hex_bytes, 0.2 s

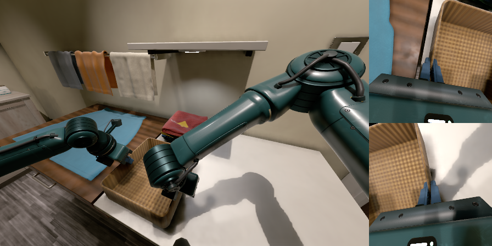R -9 372 231, 14 91 38, 93 2 -38, 5. L -214 368 328, 18 91 38, 92 -2 -40, 5. Base. Head -1 31. Camera 425, 0 52 85, 100 0 0

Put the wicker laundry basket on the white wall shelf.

81E7F6792800800800FFF828803791800800800FFF800800800800800
